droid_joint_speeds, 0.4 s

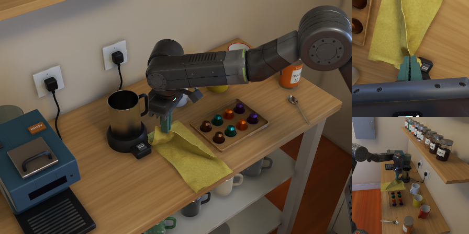R joints -87 53 51 2 75 13, 150 654 954, -3 2 -100, -96 29 4, 2. Torso joints 435. Camera -698 498 1774, 73 11 -67, 15 -99 -1

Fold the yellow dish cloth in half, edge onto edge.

[0.27, 0.00, 0.13, 0.09, -0.19, 0.66, 1.00, 0.000]
